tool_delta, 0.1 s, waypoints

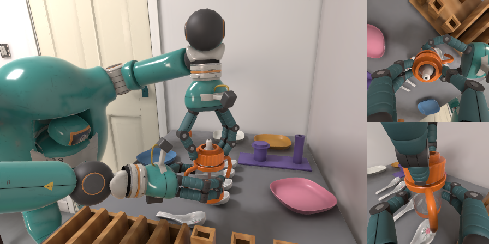R 41 249 415, 87 26 42, 44 -2 -90, 55, tips 0 -39 145, 12 32 146, -12 33 146. L 43 187 420, 0 100 -2, -93 0 -38, 52, tips 0 34 145, 12 -35 146, -12 -35 147. Base. Camera 368, -1 28 96, 100 5 0

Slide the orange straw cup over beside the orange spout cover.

R501500500501500500486t500535489i500473491m500474492 L500500500500500571485t500466488i500528492m500528492 B500500500
